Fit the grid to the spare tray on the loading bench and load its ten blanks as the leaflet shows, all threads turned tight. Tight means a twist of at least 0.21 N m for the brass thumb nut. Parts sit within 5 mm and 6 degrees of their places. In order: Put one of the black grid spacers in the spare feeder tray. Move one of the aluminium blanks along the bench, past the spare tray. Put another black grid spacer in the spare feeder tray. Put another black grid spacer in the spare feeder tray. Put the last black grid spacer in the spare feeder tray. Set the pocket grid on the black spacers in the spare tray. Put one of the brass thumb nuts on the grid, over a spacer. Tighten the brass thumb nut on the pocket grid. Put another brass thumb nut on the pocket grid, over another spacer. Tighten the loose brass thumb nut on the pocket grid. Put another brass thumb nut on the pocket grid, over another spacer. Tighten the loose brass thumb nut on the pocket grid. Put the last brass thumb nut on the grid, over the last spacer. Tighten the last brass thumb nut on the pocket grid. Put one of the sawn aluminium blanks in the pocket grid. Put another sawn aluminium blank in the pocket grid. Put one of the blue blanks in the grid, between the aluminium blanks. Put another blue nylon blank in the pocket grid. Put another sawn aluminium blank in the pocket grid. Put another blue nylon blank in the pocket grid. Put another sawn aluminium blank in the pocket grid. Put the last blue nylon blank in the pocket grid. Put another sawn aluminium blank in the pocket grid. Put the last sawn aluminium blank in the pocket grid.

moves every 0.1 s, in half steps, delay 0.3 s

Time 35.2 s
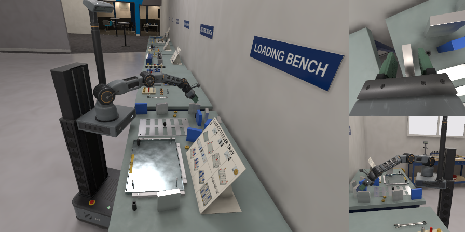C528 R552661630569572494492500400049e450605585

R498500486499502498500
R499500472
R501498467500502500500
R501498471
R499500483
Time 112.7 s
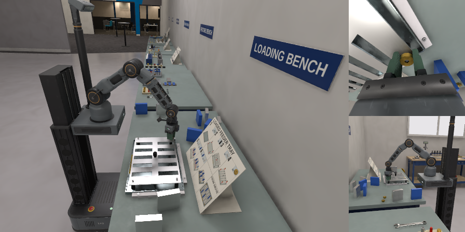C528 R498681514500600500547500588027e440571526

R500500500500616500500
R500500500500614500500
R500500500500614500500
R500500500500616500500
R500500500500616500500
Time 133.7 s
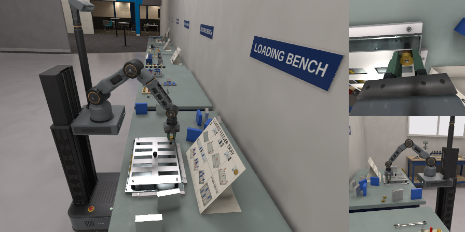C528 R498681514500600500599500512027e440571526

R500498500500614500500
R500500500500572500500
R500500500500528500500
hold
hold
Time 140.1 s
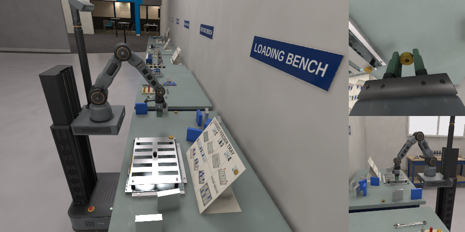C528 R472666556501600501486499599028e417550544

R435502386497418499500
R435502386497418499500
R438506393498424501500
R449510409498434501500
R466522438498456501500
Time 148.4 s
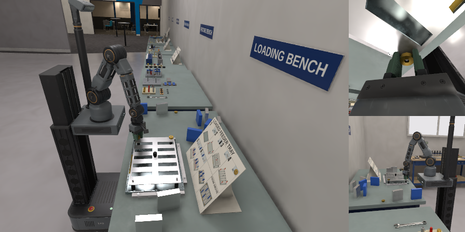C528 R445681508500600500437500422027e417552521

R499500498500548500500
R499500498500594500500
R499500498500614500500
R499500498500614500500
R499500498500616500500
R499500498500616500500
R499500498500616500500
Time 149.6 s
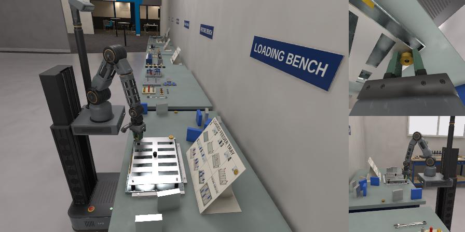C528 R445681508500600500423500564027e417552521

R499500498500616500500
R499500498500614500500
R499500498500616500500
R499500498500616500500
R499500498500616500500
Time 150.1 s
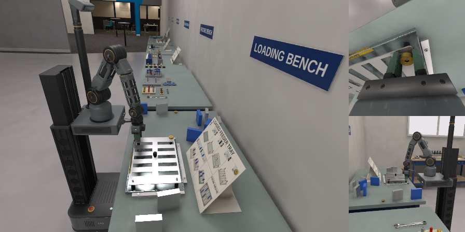C528 R445681508501600500529500596027e417552521

R499500498500616500500
R500500500500616500500
R500500500500616500500
R500500500500616500500
R500500500500614500500
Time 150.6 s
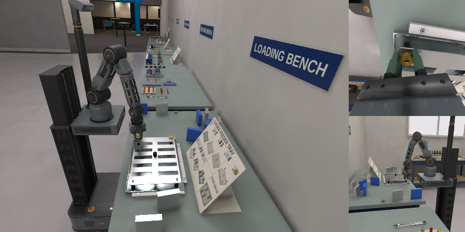C528 R445681508501600500595500532027e417552521

R500500500500616500500
R500500500500616500500
R500500500500614500500
R500500500500608500516
R500500500500568500500
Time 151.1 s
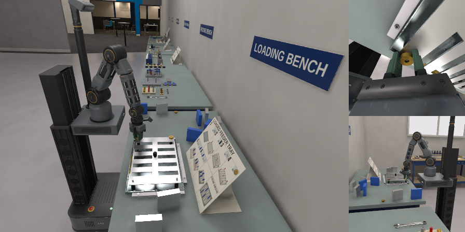C528 R445681508500600500574500433027e417552521

R500500500500526500500
hold
hold
hold
hold
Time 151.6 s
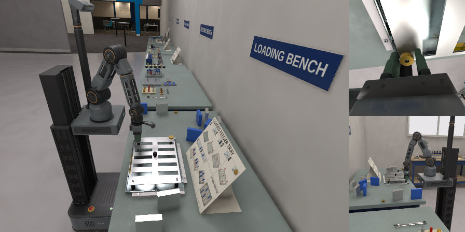C528 R445681508500600500511500401041e417552521

hold
R499500498500454500500
R499500498500406500500
R500500500500386500500
R500500500500386500500
R500500500500386500500
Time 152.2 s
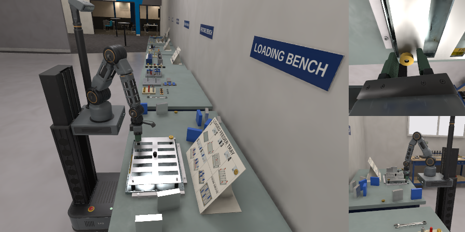C528 R445681508500600500532500405043e417552521

R500500500500384500500
R500498500500386500500
R500498500500386500500
R500500500500386500500
R500502500501384502500
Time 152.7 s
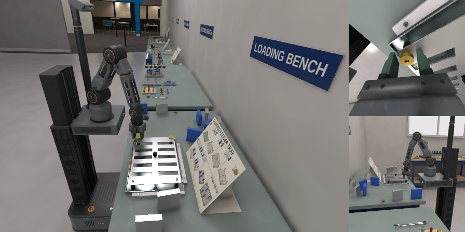C528 R445681508500600500598499482043e417552521

R500500500501386502500
R500500500500386500500
R500500500500384500500
R500500500500384500500
R502500499500386500500
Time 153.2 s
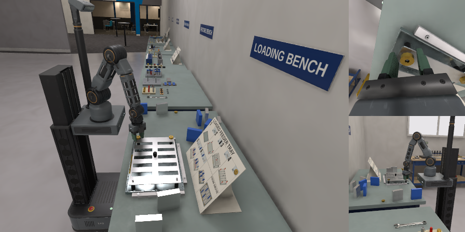C528 R445681508500600500556500583043e417552521

R500500500500386500500
R500500500500384500500
R500500500500386500500
R500500500500386500500
R500500500500386500500
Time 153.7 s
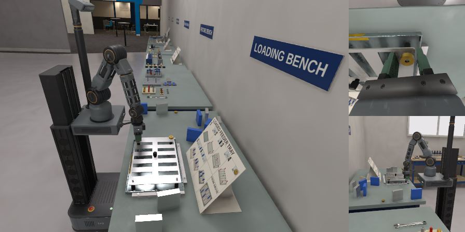C528 R445681508500600500465500594043e417552521

R500500500500384500500
R500500500500386500500
R500500500500386500500
R500500500500386500500
R500498500500384500500
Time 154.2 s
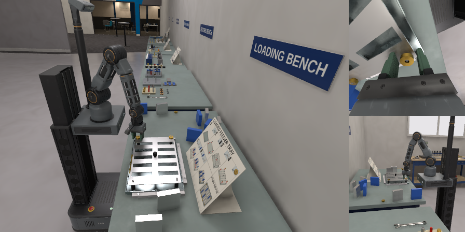C528 R445681508500600500401500515043e417552521

R500498500500392500460
R500500500500432500460
R500500500500474500460
R500500500500496500461
hold
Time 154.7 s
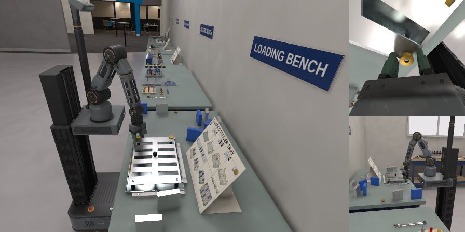C528 R445681508500600500434500425043e417552521

hold
hold
hold
R499500498500548500500
R499500498500594500500
R500500500500614500500
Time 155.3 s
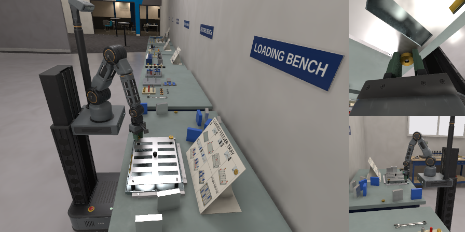C528 R445681508500600500437500422027e417552521

R500500500500616500500
R500500500500614500500
R500500500500616500500
R500500500500616500500
R500500500500616500500
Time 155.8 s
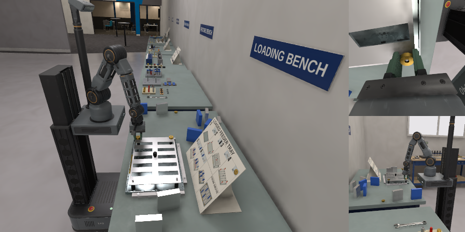C528 R445681508500600500400500496027e417552521

R500500500500616500500
R500500500500614500500
R500500500500614500500
R500500500500616500500
R499500498500616500500
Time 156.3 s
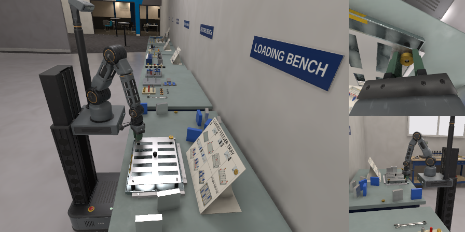C528 R445681508500600500448500586027e417552521

R501500497500614500500
R501500497500614500500
R501500497500616500500
R501500497500616500500
R501500497500616500500
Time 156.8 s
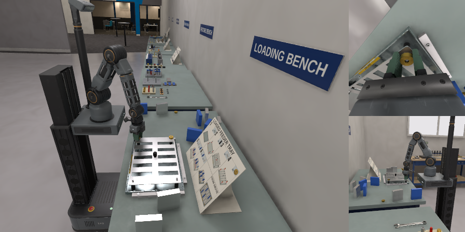C528 R445681508500600500549500587027e417552521

R499500498500614500500
R499500498500614500500
R499500498500616500500
R499500498500614500500
R499500498500614500500
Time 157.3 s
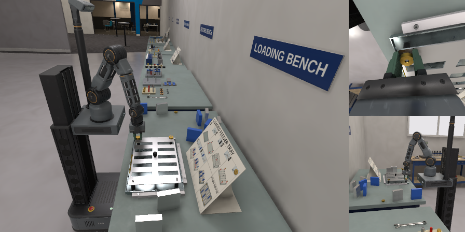C528 R445681508501600500600499500027e417552521

R499500498500614500500
R499500498500614500500
R499500498500608500516
R499500498500570500500
hold
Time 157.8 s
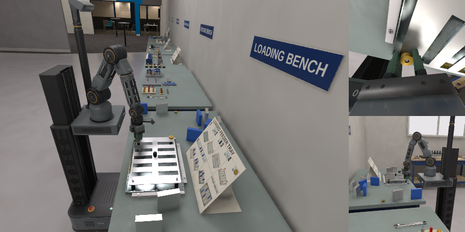C528 R445681508501600500550499413027e417552521

hold
R500500500500500500500
hold
hold
hold
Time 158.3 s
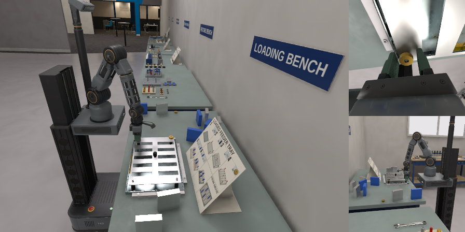C528 R445681508500600500510500401043e417552521

R500500500500452500500
R500500500500406500500
R500500500500386500500
R500500500500386500500
R500500500500384500500
R500500500500384500500
R500500500500386500500
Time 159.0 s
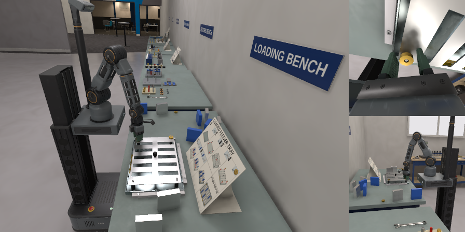C528 R445681508501600500560499420043e417552521

R500500500500386500500
R500500500500386500500
R500500500500386500500
R500500500500384500500
R500500500498386501500
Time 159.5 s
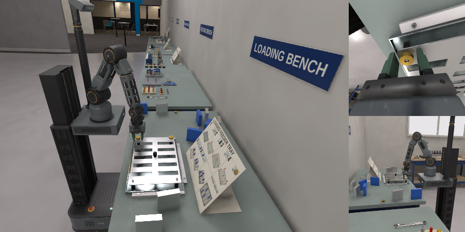C528 R445681508501600500599499514043e417552521

R500500500498384501500
R500500500500386500500
R500500500500386500500
R500500500500386500500
R500500500500384500500
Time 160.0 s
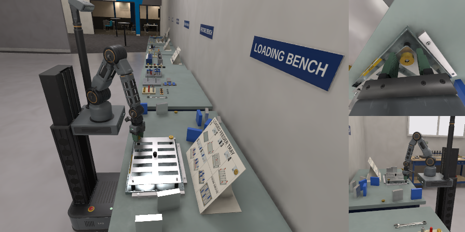C528 R445681508500600500537500593043e417552521

R500500500500384500500
R500500500500386500500
R500500500500386500500
R500500500498386501500
R500500500498386501500
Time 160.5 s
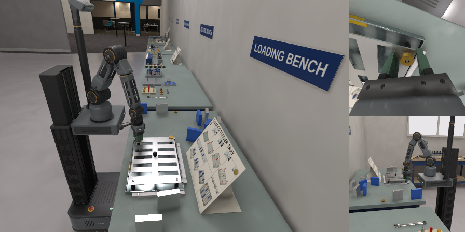C528 R445681508501600500437500578043e417552521

R500500500500386500500
R500500500500384500500
R500500500500384500500
R500500500500394500460
R500500500500432500460
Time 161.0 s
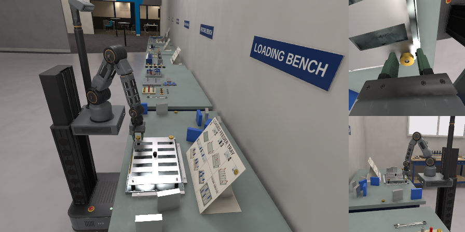C528 R445681508500600500401500484043e417552521

R500500500500476500460
R500500500500496500462
hold
hold
hold
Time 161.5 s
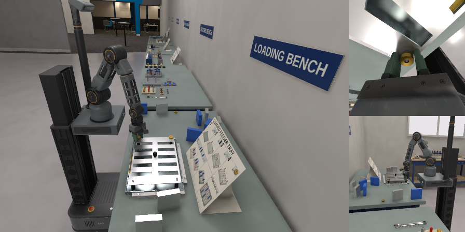C528 R445681508500600500437500422029e417552521

hold
R500500500500548500500
R500500500500594500500
R500500500500612500500
R500500500500614500500
R500500500500614500500
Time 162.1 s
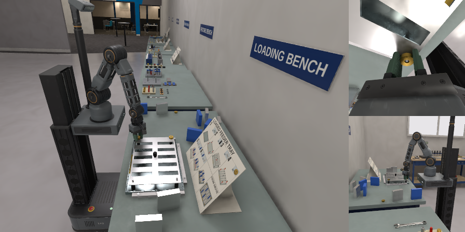C528 R445681508500600500421500439027e417552521

R500500500500616500500
R500500500500616500500
R500500500500616500500
R500500500500616500500
R500500500500616500500
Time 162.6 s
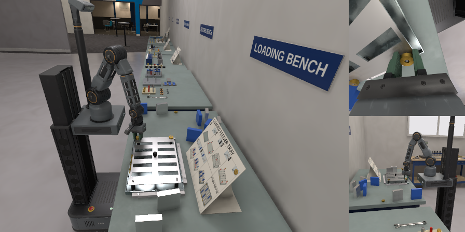C528 R445681508500600500407500538027e417552521

R500500500500614500500
R500500500500614500500
R500500500500616500500
R500500500500616500500
R499500498500616500500
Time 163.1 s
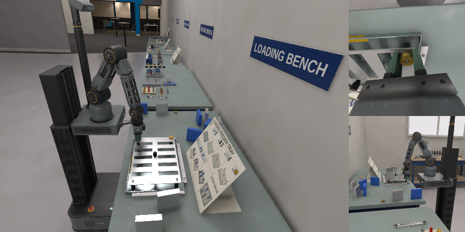C528 R445681508500600500487500599027e417552521

R499500498500614500500
R499500498500614500500
R499500498500616500500
R499500498500614500500
R499500498500614500500
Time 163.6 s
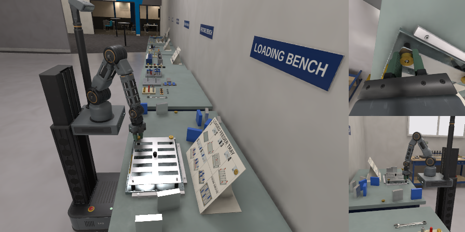C528 R445681508500600500586500551027e417552521

R499500498500614500500
R499500498500616500500
R499500498500616500500
R499500498500614500500
R499500498500614500500
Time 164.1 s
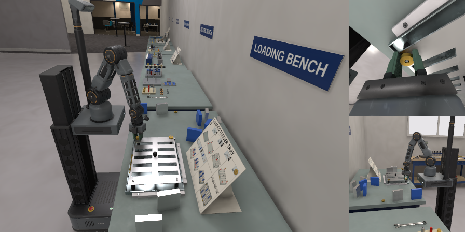C528 R445681508501600500586500449027e418552521

R499500498500606500516
R499500498500568500500
R499500498500526500500
hold
hold
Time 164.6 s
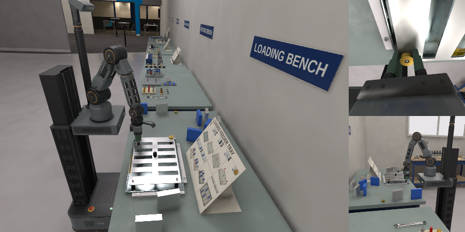C528 R445681508501600500515500401027e418552521

hold
hold
hold
R500500500500454500500
R499500503500406500500
R498500501500386500500
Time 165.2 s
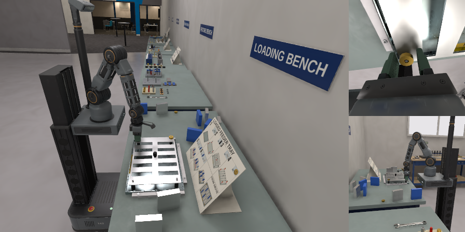C528 R445681508501600500511500401043e418552521

R500500500500386500500
R500500500500386500500
R500500500500386500500
R500498500500384500500
R500498500500386500500
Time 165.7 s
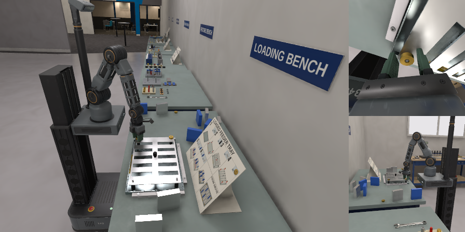C528 R445681508501600500576499435043e418552521

R500500500500384500500
R500500500500386500500
R500500500500386500500
R500500500500384500500
R500500500498384501500
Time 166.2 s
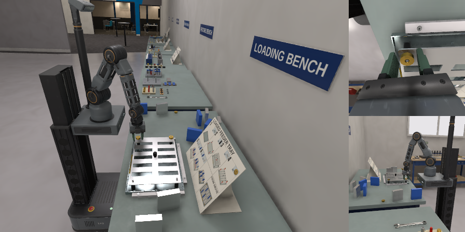C528 R445681508501600500594499534043e417552521

R500500500498384501500
R500500500500384500500
R500500500500386500500
R500500500500386500500
R500500500500386500500
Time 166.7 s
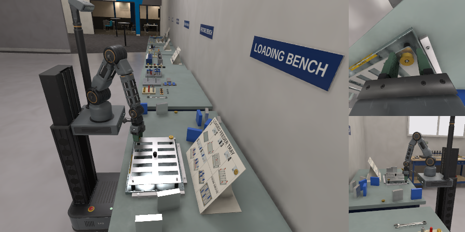C528 R445681508500600500516500599043e417552521

R500500500500386500500
R500500500500386500500
R500500500500384500500
R500500500500384500500
R500500500500386500500
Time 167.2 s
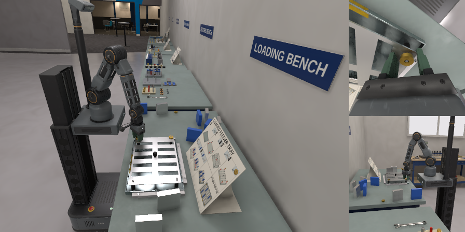C528 R445681508500600500422500563043e417552521

R500500500500386500500
R500500500500386500500
R500500500500392500460
R500500500500432500460
R500500500500476500460
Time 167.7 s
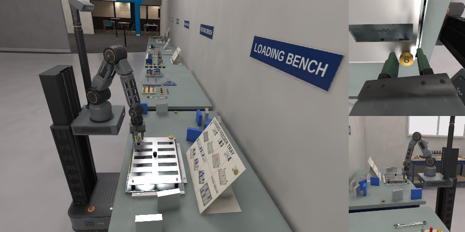C528 R445681508500600500407500463043e418552521

hold
R500500500500500500466
hold
hold
hold
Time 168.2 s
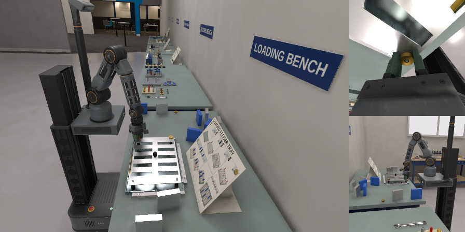C528 R445681508500600500437500422027e418552521

R500500500500550500500
R500500500500598500500
R500500500500618500500
R499500498500622500500
R499500498500622500500
R499500498500620500500
